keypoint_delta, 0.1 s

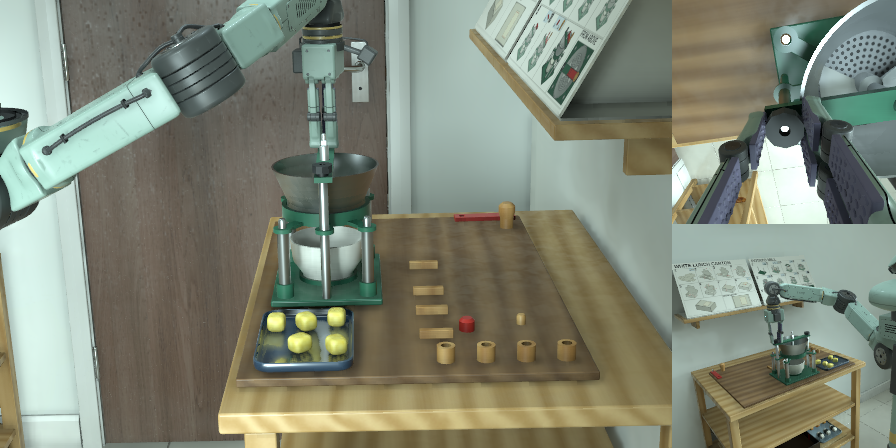R -27 358 1690, 0 100 0, -18 0 -98, 28. Base. Camera 589, -1 29 96, 100 3 0

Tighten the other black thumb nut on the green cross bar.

R500500500503500469495500531 B500500500
